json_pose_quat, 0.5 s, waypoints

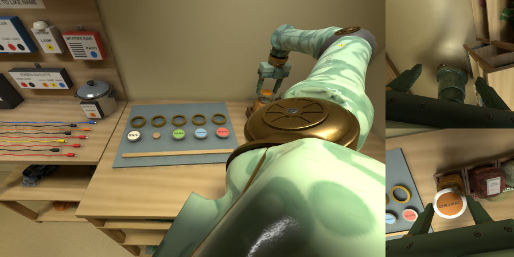R 138 -794 173, -1 1 -100, -82 -58 0, 66. L 570 149 186, -3 0 -100, 0 -100 0, 110. Base. Head -59 45. Camera 87 -71 580, 36 -61 -70, -86 -51 0
{"right": {"position": [0.138, -0.794, 0.173], "rotation": [0.005, -0.888, 0.459, 0.006], "gripper": 0.066}, "left": {"position": [0.570, 0.149, 0.186], "rotation": [0.001, -1.000, 0.000, 0.016], "gripper": 0.110}, "base": [0.000, 0.000, 0.000], "head": [-1.035, 0.779]}

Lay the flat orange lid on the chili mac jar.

{"right": {"position": [0.134, -0.798, 0.168], "rotation": [0.000, -0.889, 0.458, 0.006], "gripper": 0.063}, "left": {"rotation": [0.002, -1.000, 0.000, 0.015]}}
